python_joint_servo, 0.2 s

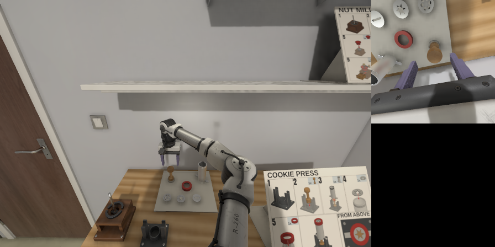R joints 27 99 -85 80 -82 97 -129, 810 134 142, 0 -1 -100, -5 100 -1, 70. Torso joints 627. Base. Camera 263 7 606, 92 7 -38, 8 -100 0
arm.servo_j([0.476, 1.730, -1.477, 1.399, -1.430, 1.696, -2.253])
arm.gripper.move(0.070)
torso.move(0.627)
base.move(0.000, 0.000, 0.000)

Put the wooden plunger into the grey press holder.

arm.servo_j([0.479, 1.724, -1.483, 1.406, -1.438, 1.688, -2.250])
